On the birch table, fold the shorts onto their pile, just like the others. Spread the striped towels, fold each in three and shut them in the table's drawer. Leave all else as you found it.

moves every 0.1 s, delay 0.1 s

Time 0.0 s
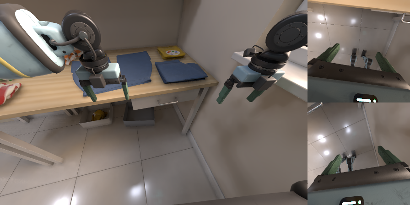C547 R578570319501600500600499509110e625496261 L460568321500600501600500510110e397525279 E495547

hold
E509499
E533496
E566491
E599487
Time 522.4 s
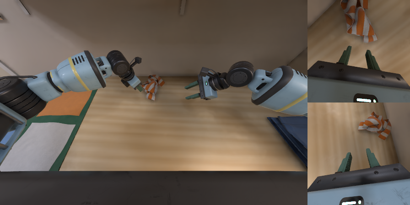C551 R544595341443576531500462592044e630555271 L479603363522591535565513425041e407554296 E500552

R504494485498498505500 L513503500494487496500
R504493486499497505500 L513503501495486496500
R504493486499497506500 L513504502495486496500
R504493485499498506497 L514504501495487496497
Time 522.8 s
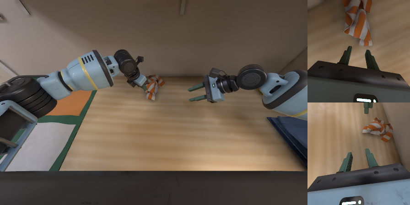C551 R546592335436571528500463593040e635555264 L485604364521592533580503440041e413555298 E500552

R504493485499498505500 L514504501495487496500
R504492485499498505500 L514505501495486496500
R503492485499497506500 L515506501495487496500
R503493486499497506500 L515506501495487497500
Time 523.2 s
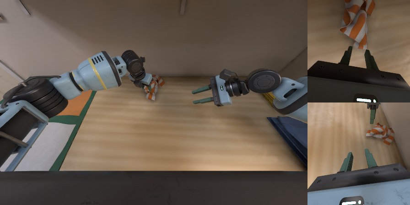C551 R548588328429566525500464593037e639554258 L491606365520593529591493458038e420557300 E500552

R502494488499498505500 L512505501496489497500e514499503
R501496491499499503497 L509503501497492497497
R500497496 L504501501
R500499499500499501500 L501501500
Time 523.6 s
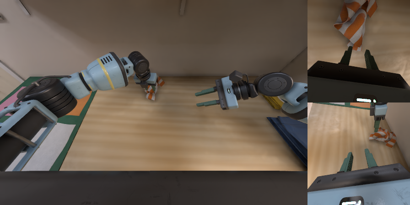C551 R549586323424561522500466594034e641554253 L496608365521594527596486474036e426557301 E500552

R500500500 L500500500500500500500
R500500500500500500500
R500500500 L500500500
hold
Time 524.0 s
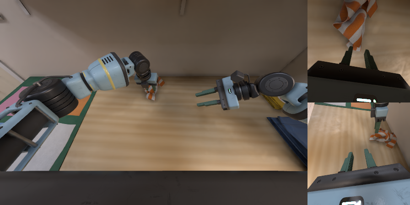C551 R549586323423560521499466594034e641554253 L497609365521594526596486475035e427558301 E500552

hold
hold
L501502503
L502504505
L503506507
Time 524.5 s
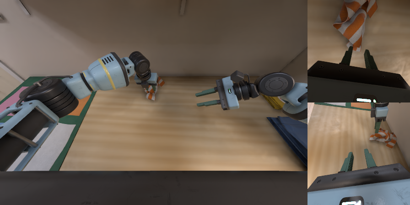C551 R549586323423560521499466594034e641554253 L497609366521594526596486475035e427558301 E500552

L503507508
L503508508
L503509506
L503510505
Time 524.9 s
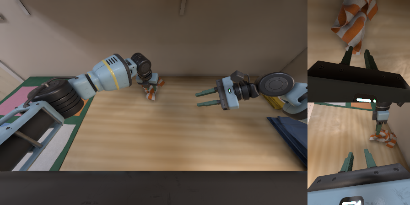C551 R549586323423560521499466594034e641554253 L498612369521594526596486475035e431559301 E500552

L503511505
L503512504
L502512503
L502509501
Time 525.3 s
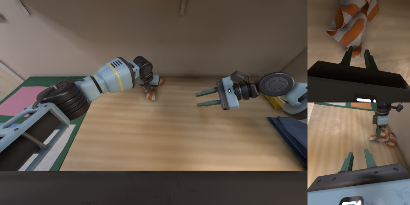C551 R549586323423560521499466594034e641554253 L499617371521594526596486475035e435561301 E500552

L502507501
hold
hold
hold
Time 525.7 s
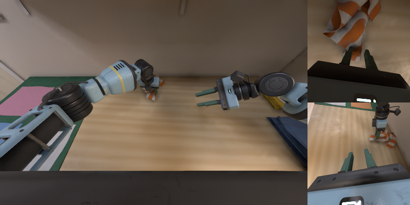C551 R549586323423560521499466594034e641554253 L500620372521594526596486475035e437563301 E500552

L500500500500500500496
L500501500
L500501500500500500496
L500501500
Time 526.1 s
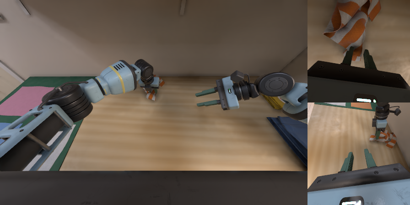C551 R549586323423560521499466594034e641554253 L500620372521594526596486475031e437563301 E500552

L501501500500500500495
hold
hold
L500501500500500500496
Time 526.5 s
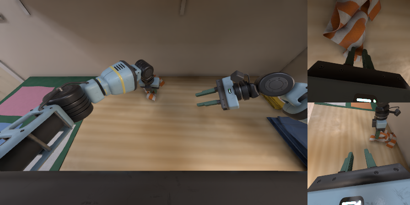C551 R549586323423560521499466594034e641554253 L500621372521594526596486475022e437563301 E500552

hold
L501501500
hold
hold
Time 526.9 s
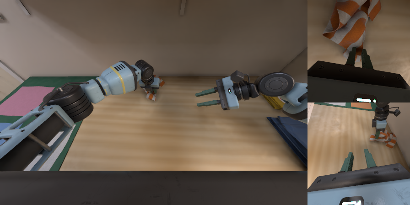C551 R549586323423560521499466594034e641554253 L500621372521594526596486475018e438563301 E500552

L500500500500500500495
hold
hold
hold
L500501500500500500497
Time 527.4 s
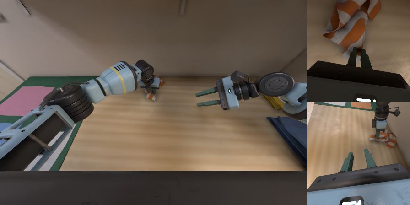C551 R549586323423560521499466594034e641554253 L501621372521594526596486475013e438563301 E500552

L501501500500500500506
hold
hold
hold
